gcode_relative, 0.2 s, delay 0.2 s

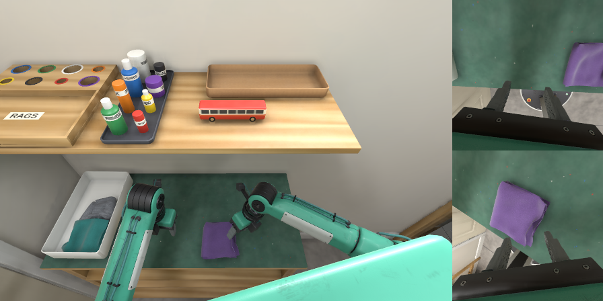R 410 -132 925, -3 35 -94, 37 -87 -33, 60. L 450 114 982, 0 1 -100, -36 -93 -1, 60. Base. Camera 131 -20 1690, 64 -16 -75, -24 -97 0

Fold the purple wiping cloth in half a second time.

T1 G91 G1 X2.0 Y-1.3 Z9.9 A-6.4 B-1.9 C10.6 S71.6
T2 G91 G1 X-8.8 Y-17.4 Z-0.2 A0.2 B-0.1 C2.5 S59.8
